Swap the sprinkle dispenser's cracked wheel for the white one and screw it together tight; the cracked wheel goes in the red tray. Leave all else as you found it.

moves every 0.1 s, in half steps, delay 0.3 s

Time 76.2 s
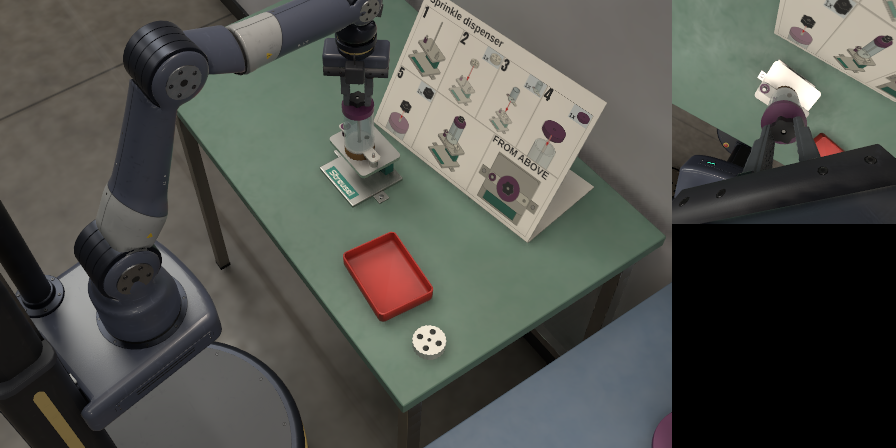C553 R495785530499600500599501490026e429712481

R499498497501398498500
R499498497503396499500
R499498497503394499500
R499498497503392499500
R499498497503394499500
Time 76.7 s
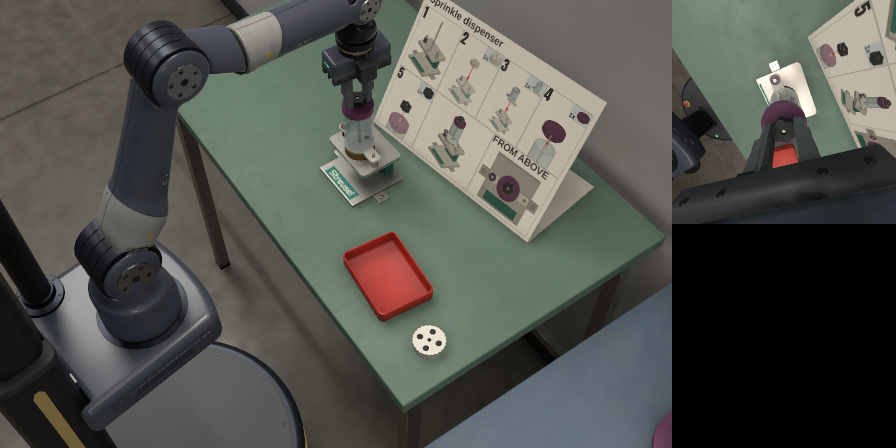C553 R495785530500600499584501554026e429712482

R499498497502396501500
R499498497502394501500
R497498496502394501500
R497498496504394502500
R497498496504394502500
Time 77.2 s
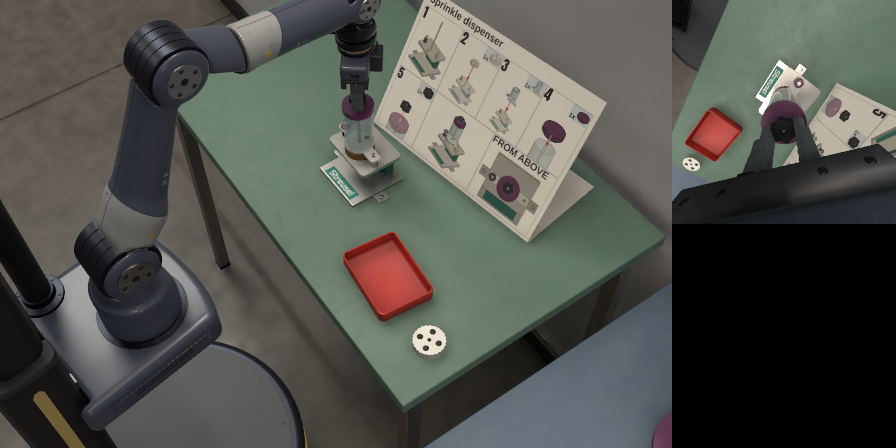C553 R495785531500600499499501600026e429712482

R498498495504394502500
R498498495502394501500
R498498495502396501500
R500498496502396501500
R500498496502394501500
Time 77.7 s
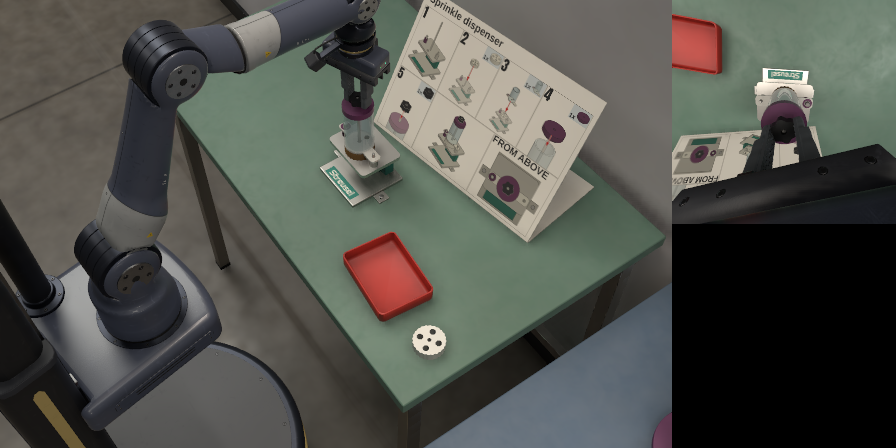C553 R495785531501600499415501552026e428712482

R500498496501394503500
R500498496501396503500
R500498496502396501500
R500498496501394503500
R500498496501396503500
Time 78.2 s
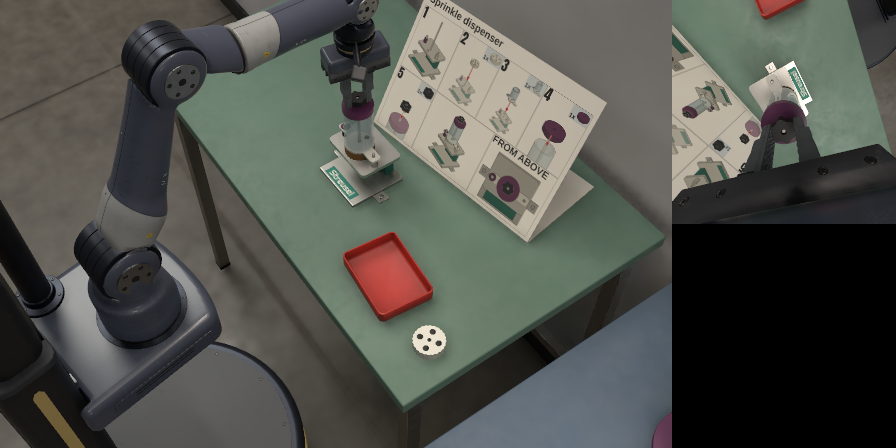C553 R495785531501600500410501456026e428712481

R500498496502396501500
R502498496502396501500
R502498496502394501500
R502498496502408501500
R502498496502448501500
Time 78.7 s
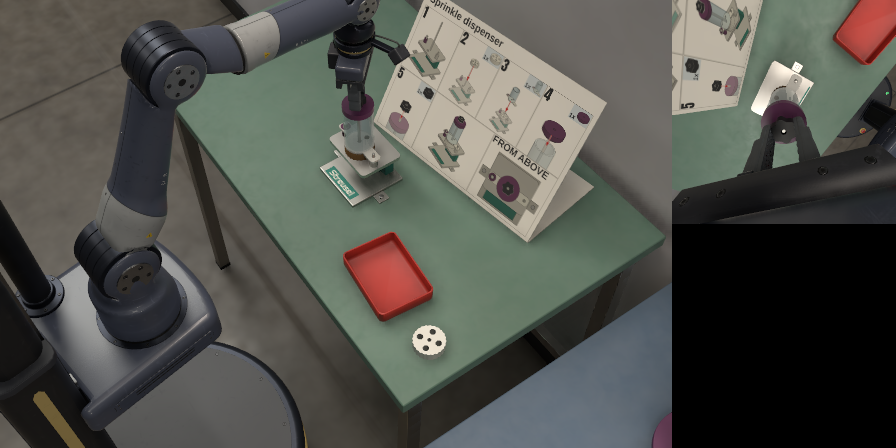C553 R495785531501600500489500401026e428712481

hold
hold
R502498496502500501515
hold
hold
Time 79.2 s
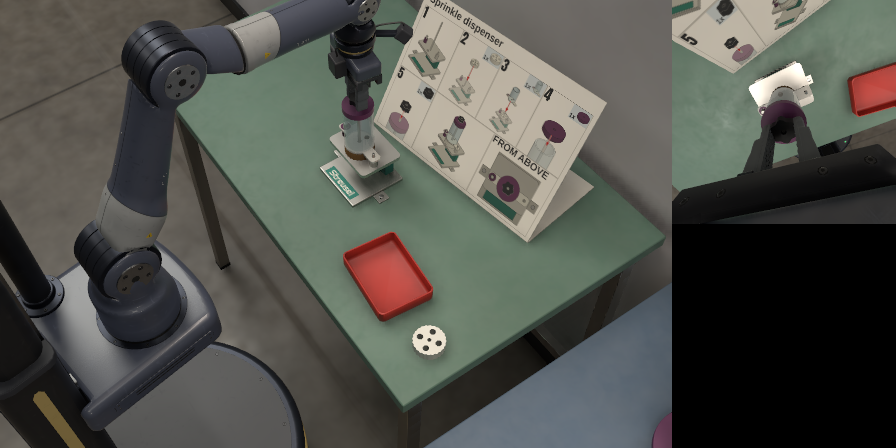C553 R495785530500600500542500409026e428712481

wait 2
R498500499
R498500499500502500500
R498498499499532502500
R498498499499576502500
R501500498498600499500
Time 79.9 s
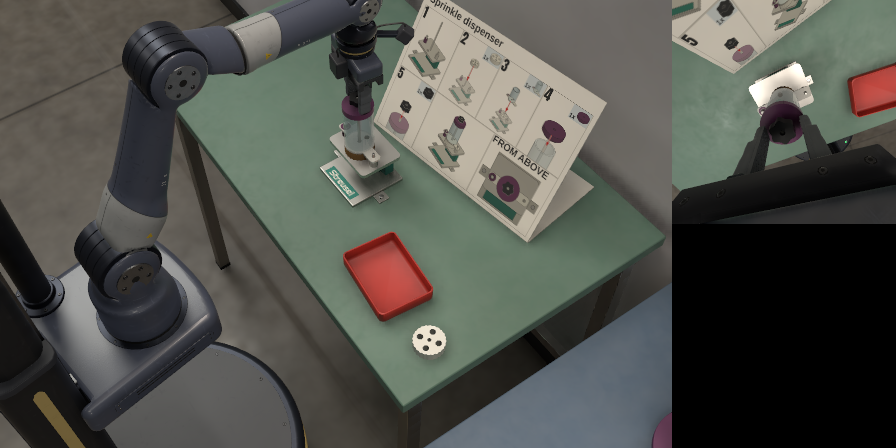C553 R495785530500600501542501409041e429712481

R501500498498604499500
R498498499500604500500
R498498499500604500500
R499498497500606500500
R499500497499606502500
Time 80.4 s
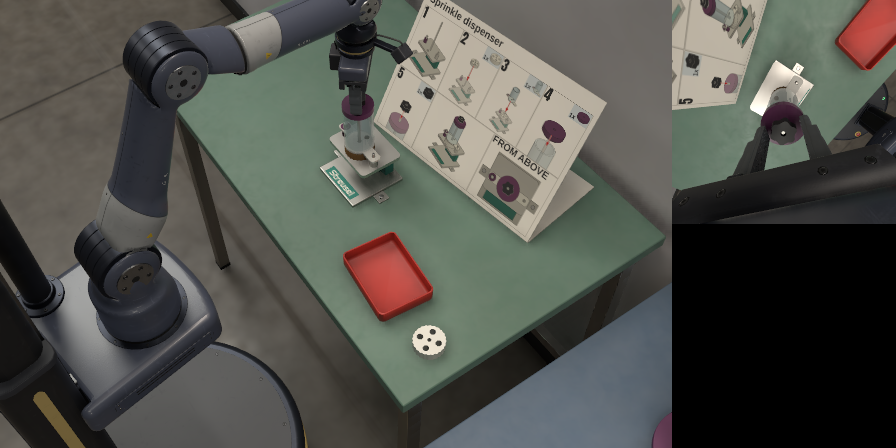C553 R495785530500600500475500403041e429712481

R499498497499606502500
R500498500498604499500
R500498500498606499500
R498500499500604500500
R499500497500606500500
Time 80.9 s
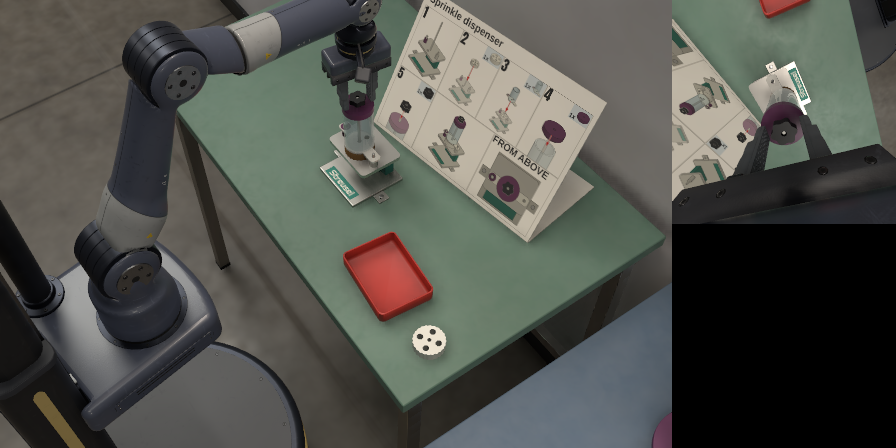C553 R495785530500600500405500469041e429712481

R499498497500604500500
R499498497499604502500
R498498499499604502500
R500500500500604500500
R498500499500606500500
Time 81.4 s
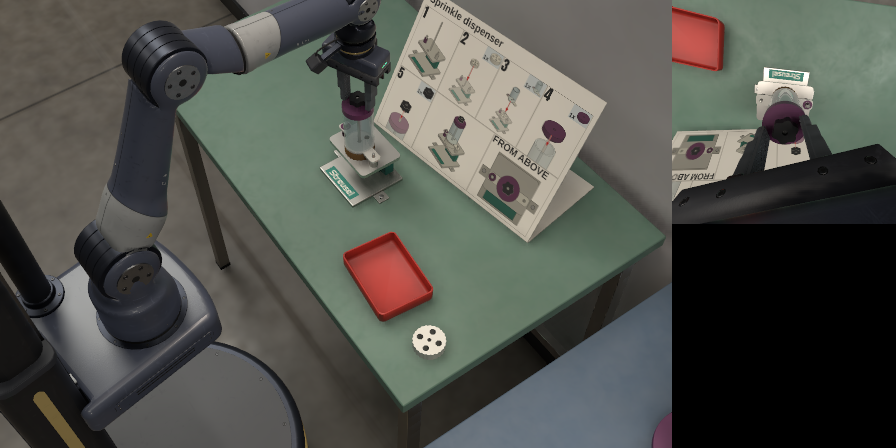C553 R495785530501600500423501564041e428712481

R499498497500604500500
R499498497498606499500
R501498498498606499500
R500500500500604500500
R498500499500606500500
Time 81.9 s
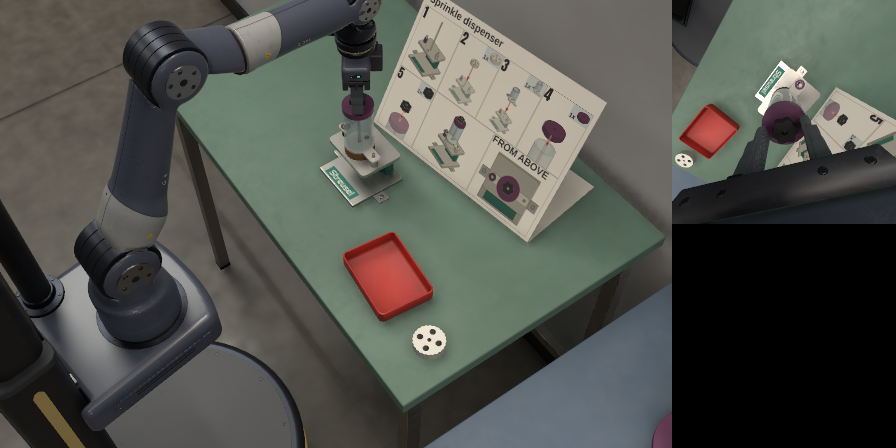C553 R495785530500600500512500599041e429712481

R499498497500606500500
R499498497500606500500
R499498497500604500500
R498498499500574500500
R500498500500530500500
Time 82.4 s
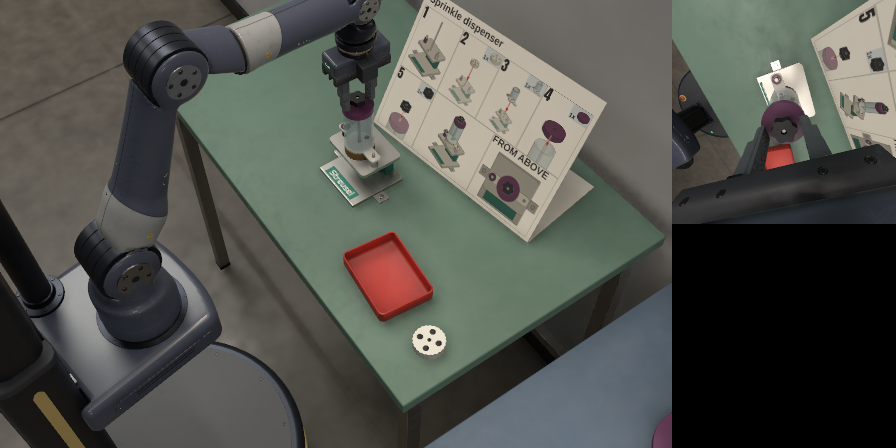C553 R495785530500600500591500542041e429712481

hold
R499500497
R499500497500500500460
hold
hold
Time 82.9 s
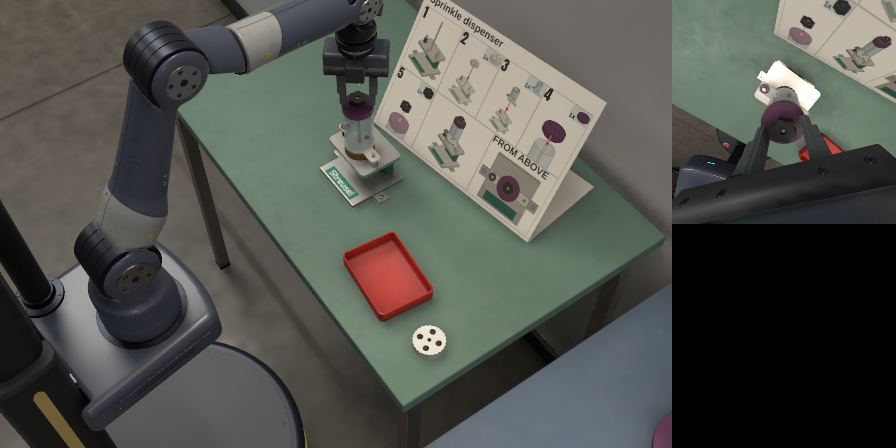C553 R495785530500600500600500490041e429712481

hold
R501498498500498500500
R501498498500468500500
R501498498501424498500
R499498497501400498500
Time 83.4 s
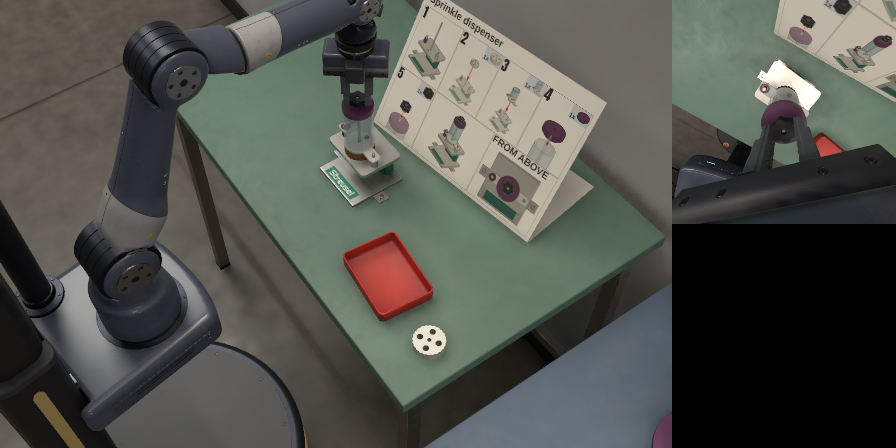C553 R495785530499600500600501490027e429712481

R499498497502394501500
R499498497502396501500
R499498497503396499500
R499498497502396501500
R499498497502396501500
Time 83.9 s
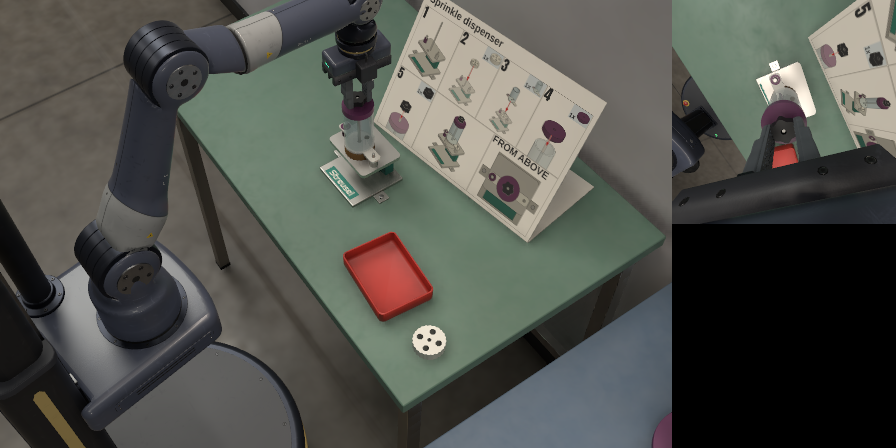C553 R495785530500600499584501555026e429712482

R499498497502396501500
R497498496502394501500
R497498496502394501500
R497498496502394501500
R498498495502396501500
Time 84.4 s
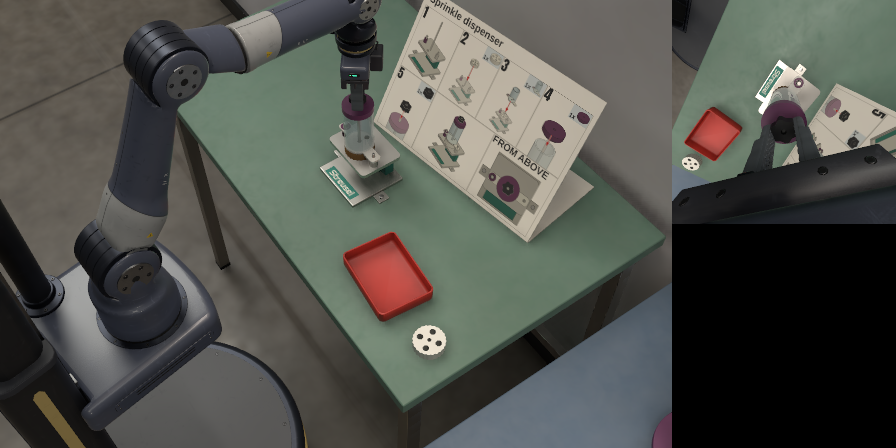C553 R495785531500600499489501599026e429712482

R498498495502394501500
R498498495502396501500
R498498495502396501500
R498498495501396503500
R500498496501394503500
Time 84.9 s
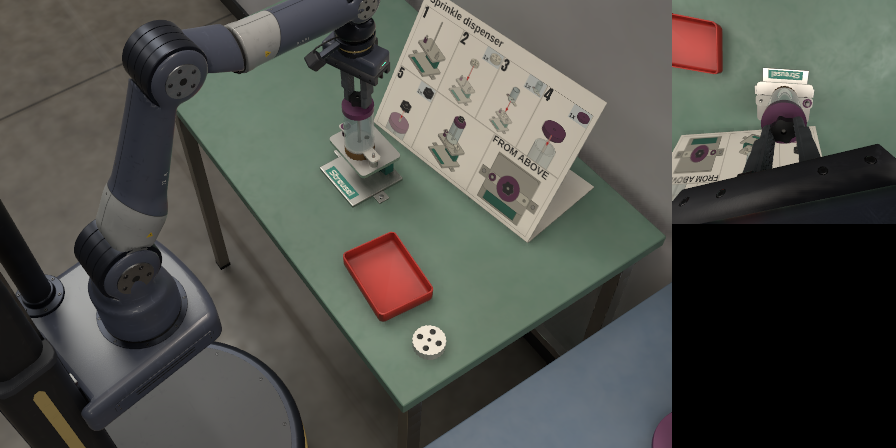C553 R495785531501600499414501552026e428712482

R500498496501394503500
R500498496501394503500
R500498496501394503500
R500498496501394503500
R500498496501396503500
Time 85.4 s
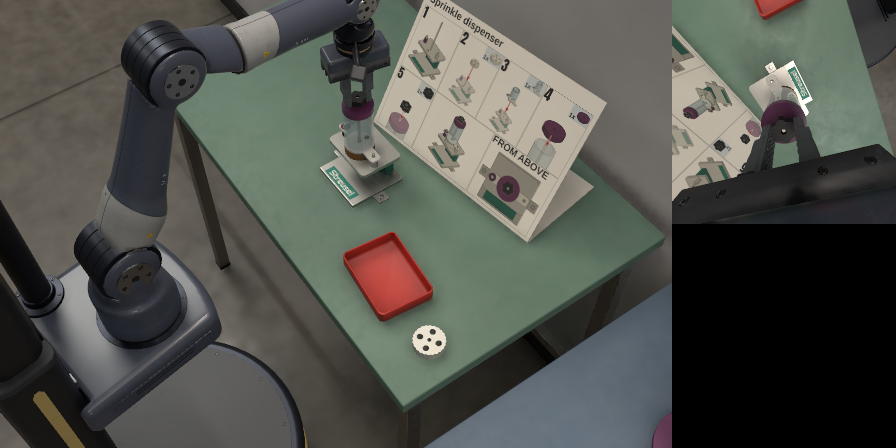C553 R495785531501600500410501456026e428712481

R502498496501396503500
R502498496501396503500
R502498496502396501500
R502498496502426501500
R502498496500468500500
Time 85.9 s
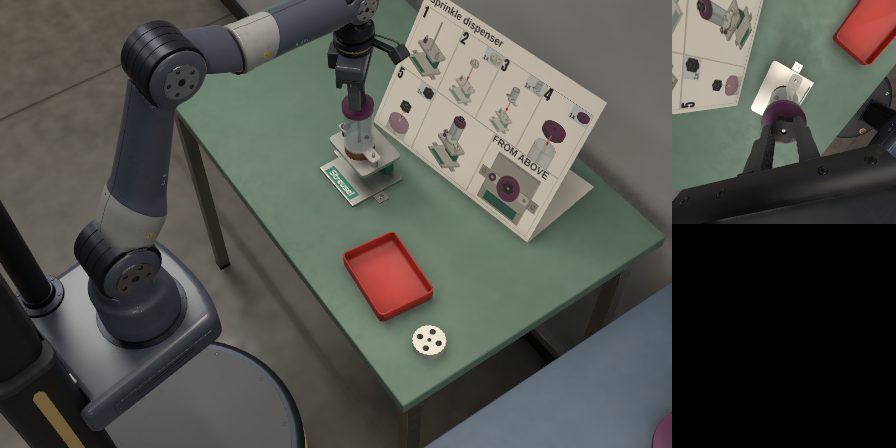C553 R495785531500600500499500400026e428712481

hold
hold
R499498497500500500500
hold
hold
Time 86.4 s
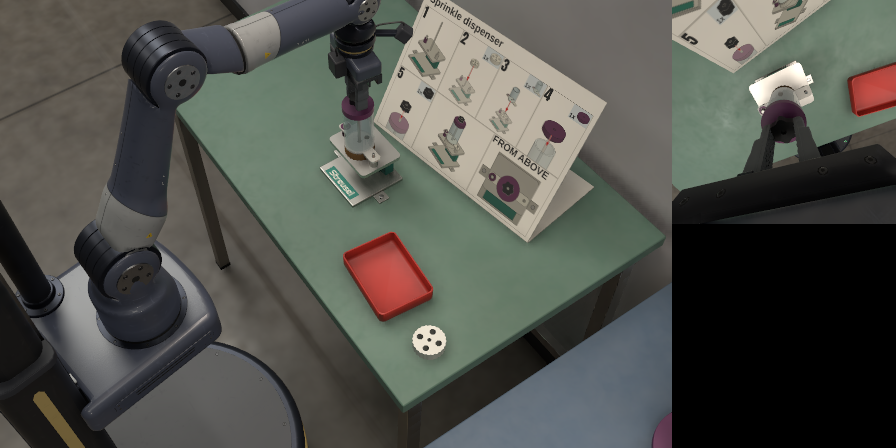C553 R495785530500600500542500409026e428712481

hold
R501498498500500500515
hold
R499500497
hold
R498498499500508500500
R500498500500546500500
R501498498500586500500
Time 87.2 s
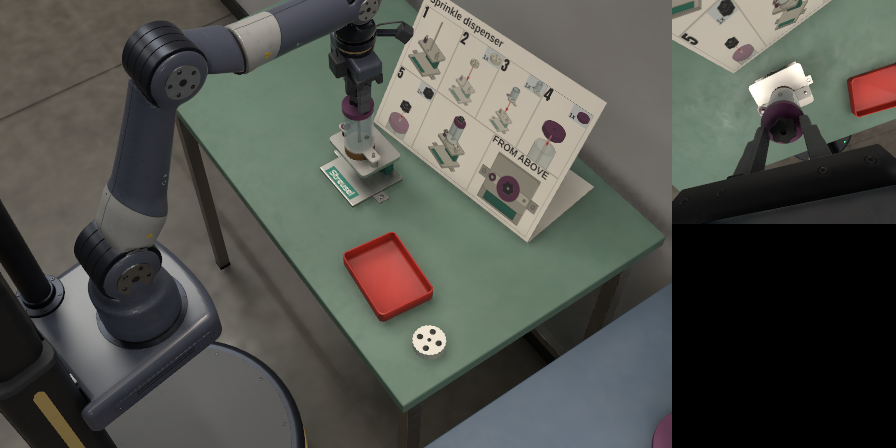C553 R495785530500600500542500409041e428712481

R501500498500602500500
R499500497500604500500
R499498497499604502500
R499498497499606502500
R501500498500604500500
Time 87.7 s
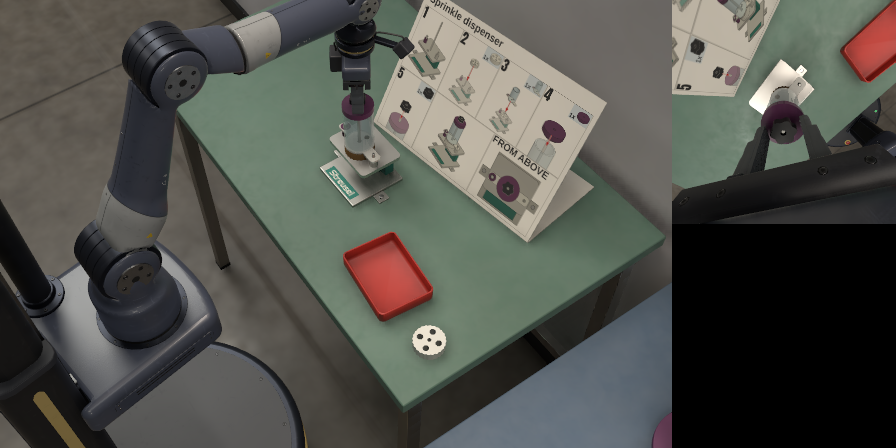C553 R495785530500600500489500401041e428712481

R500498500498606499500
R498498499498604499500
R498500499500606500500
R499498497500604500500
R499498497499606502500
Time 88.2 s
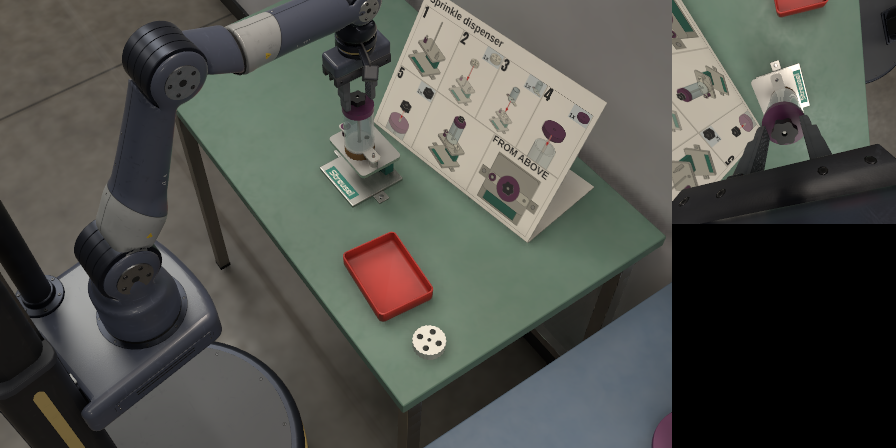C553 R495785530500600500406500466041e428712481

R498498499499606502500
R501500498500604500500
R501500498500606500500
R499498497500606500500
R498498499498604499500
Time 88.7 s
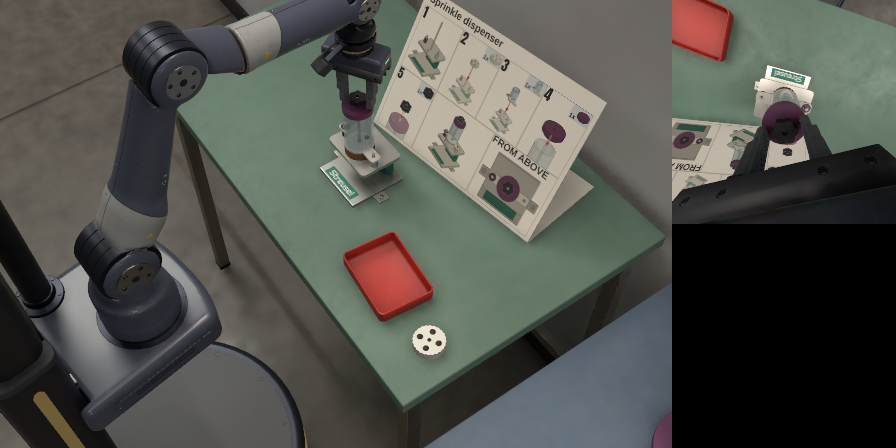C553 R495785530500600500415500552041e429712481

R498498499498604499500
R498500499500604500500
R499500497500606500500
R499498497500606500500
R501498498500604500500
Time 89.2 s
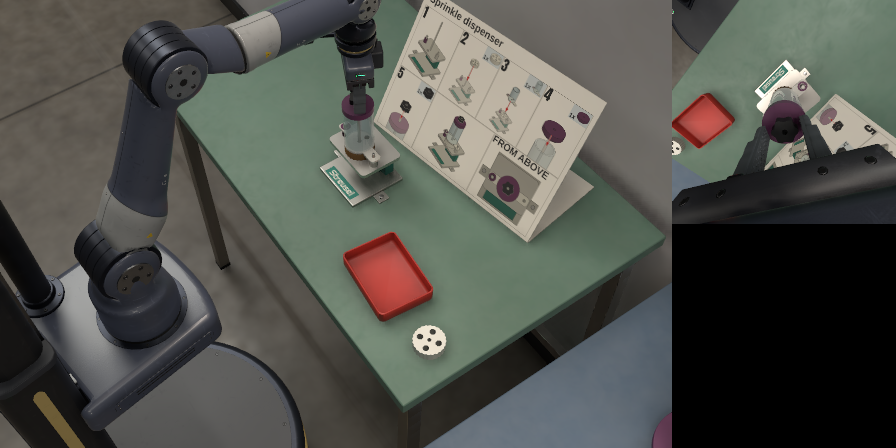C553 R495785530500600499509501600041e429712481

R500498500500606500500
R498500499500606500500
R498498499500606500500
R499498497500598500500
R499498497500562500500
